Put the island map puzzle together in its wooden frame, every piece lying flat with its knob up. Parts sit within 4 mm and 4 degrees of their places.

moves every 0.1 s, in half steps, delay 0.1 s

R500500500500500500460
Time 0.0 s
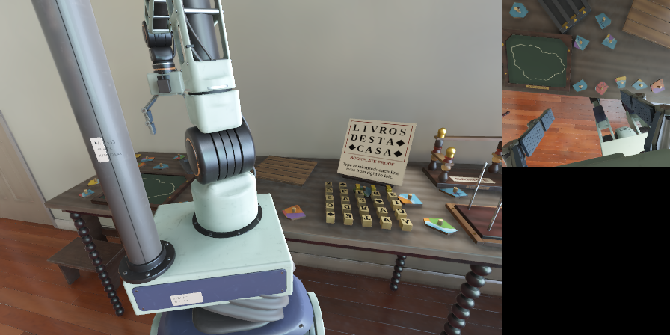C525 R436552440501600499600499510138e476450369

R498512498500500500460
R493534495500498500460
R489560494500494500460
R486580491500488500460
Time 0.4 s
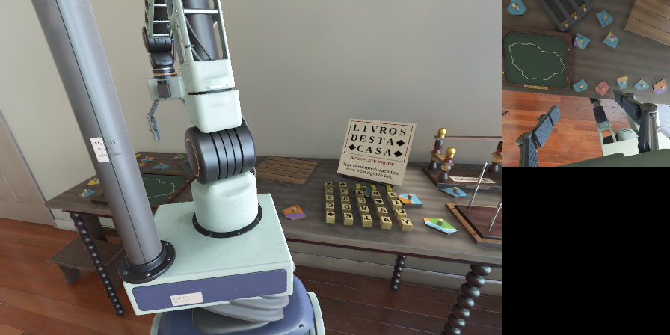C525 R436557439501600499599499511111e475451370

R483596489500484500466
R483604487500482502500
R483602489502482502500
R483600487502482502500
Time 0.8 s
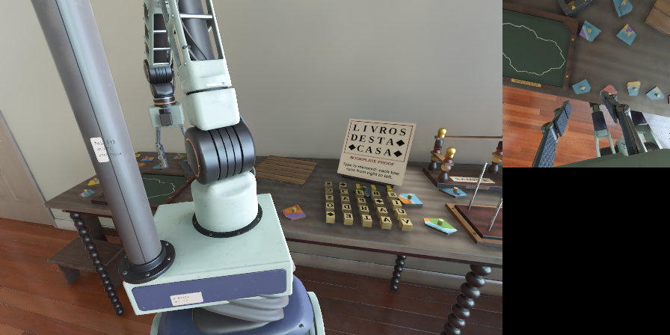C525 R432578437501600499597500523070e470453378

R483588489500484502500
R486576491500488502500
R490562492500492502500
R492548493
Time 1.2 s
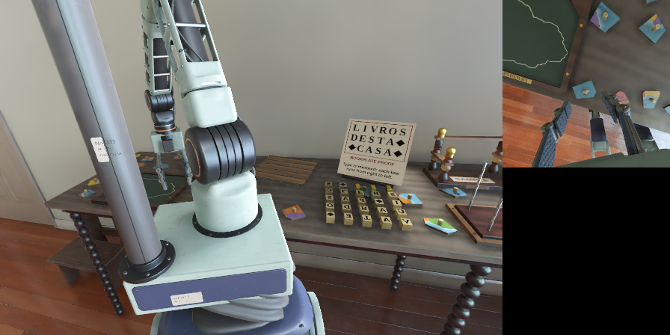C525 R429596435500600499594500533070e462458389

R495528497
R498510498
hold
hold
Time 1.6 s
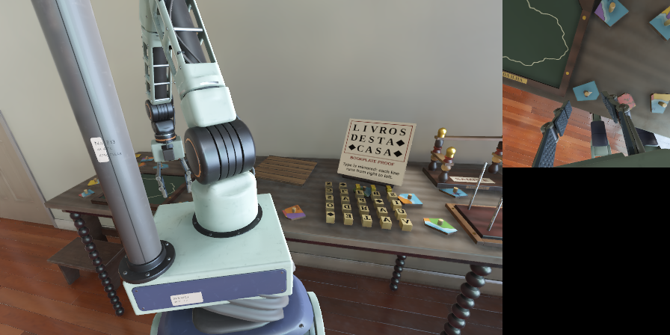C525 R428602434500600500594500534070e459461394

R500504500500500500460
R500528500
R500550502
R500552502
R500540500
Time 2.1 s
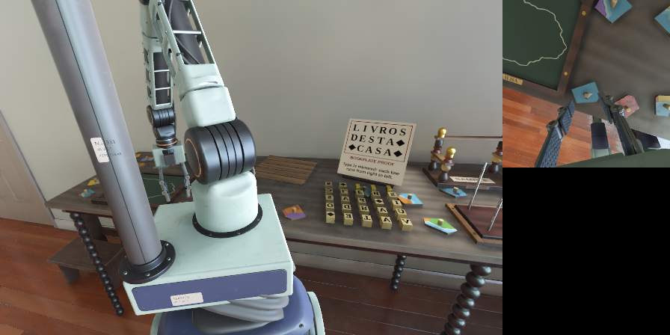C525 R428607434500600499594500534050e457463397

R500522500502500500500
R500506500
hold
R500500500
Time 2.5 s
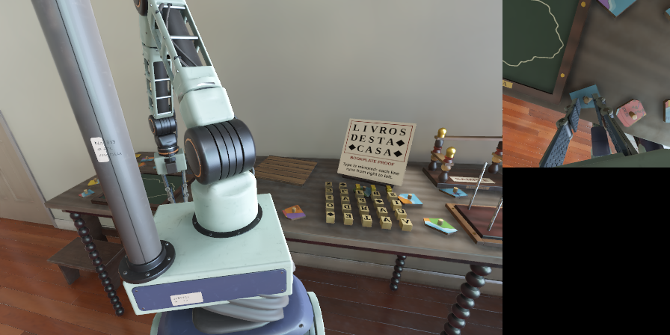C525 R428613434500600500594500534030e454466401

hold
R500504500
R500506500
R500508500
